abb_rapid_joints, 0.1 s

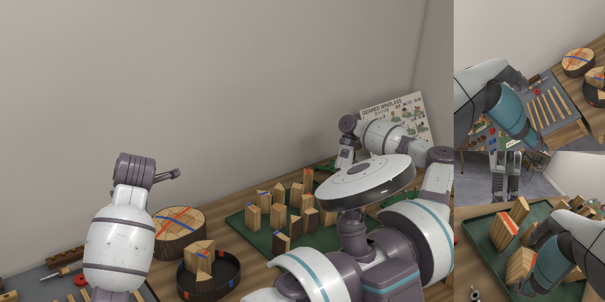R joints 109 63 -89 70 123 -102 -113, 671 -521 117, -1 1 -100, -53 85 2, 80, tips 21 8 153, 30 108 155, 6 108 154. L joints 108 94 -31 122 100 -101 31, 434 476 515, 0 0 -100, -100 0 0, 119, tips 21 14 152, 30 -130 154, 6 -130 154. Torso joints 459. Base. Camera -606 812 1368, 73 -44 -52, -52 -85 -1
T_ROB_R: MoveAbsJ [109.3,63.4,-88.9,69.7,123.3,-101.5,-113.4], vmax, fine, tool0;
T_ROB_R: g_MoveTo 80.1;
T_ROB_R: Set_thumb [21.2,7.6,153.2];
T_ROB_R: Set_index [29.9,107.8,154.7];
T_ROB_R: Set_middle [6.3,108.5,154.2];
T_ROB_L: MoveAbsJ [107.9,93.5,-31.4,122.3,99.9,-100.8,31.0], vmax, fine, tool0;
T_ROB_L: g_MoveTo 119.0;
T_ROB_L: Set_thumb [21.4,13.7,151.9];
T_ROB_L: Set_index [29.9,-129.6,153.6];
T_ROB_L: Set_middle [5.8,-130.1,154.5];
Set_torso [458.8];
Set_base [0.0,0.0,0.0];

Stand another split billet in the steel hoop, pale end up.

T_ROB_R: MoveAbsJ [108.5,63.3,-88.8,69.6,123.0,-100.9,-113.8], vmax, fine, tool0;
T_ROB_R: g_MoveTo 80.0;
T_ROB_R: Set_thumb [21.2,7.4,153.1];
T_ROB_R: Set_index [29.9,108.0,154.7];
T_ROB_R: Set_middle [6.3,108.7,154.2];
Set_base [-0.1,-0.1,0.0];
